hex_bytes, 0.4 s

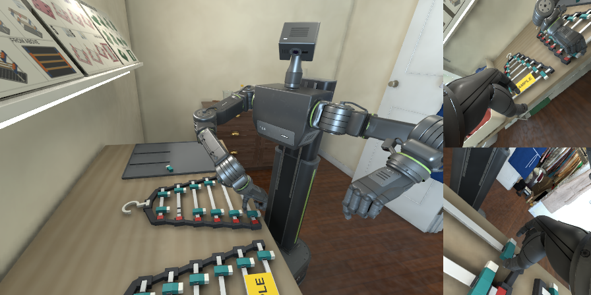R 132 484 540, 3 100 -2, 98 -2 21, 36, tips 12 6 105, 12 73 105, 6 37 63, -8 33 55, -18 33 50. L 300 300 329, 0 100 0, 99 0 16, 14, tips 12 -21 105, 13 -58 105, 6 -36 62, -8 -34 55, -18 -33 50. Base. Camera 523, 2 42 91, 100 -4 0

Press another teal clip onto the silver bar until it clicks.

7F390C7D96DD82E7FA8D5800800800800800800800800800800800800800800800800800800800800800D4C800800800800800800800800800800800800800800800800800800
